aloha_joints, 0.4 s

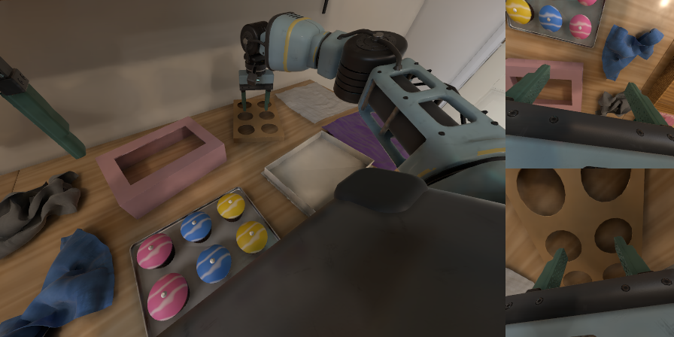R joints 130 35 -106 48 -77 88 -138, 665 -386 61, 0 1 -100, 51 86 1, 70. L joints 153 28 -87 101 123 -102 77, 421 99 271, 0 0 -100, 0 100 0, 110. Torso joints 361. Base. Head -35 50. Camera 194 -44 397, 53 -37 -77, -57 -82 0
[2.675, 0.494, -1.516, 1.762, 2.140, -1.778, 1.345, 1.00, 2.272, 0.615, -1.842, 0.837, -1.345, 1.536, -2.409, 0.64, 0.361, 0.000, 0.000, 0.000, -0.611, 0.873]

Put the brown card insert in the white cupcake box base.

[2.675, 0.494, -1.516, 1.762, 2.140, -1.778, 1.345, 1.00, 2.265, 0.606, -1.841, 0.820, -1.347, 1.531, -2.418, 0.64, 0.361, 0.000, 0.000, 0.000, -0.610, 0.873]
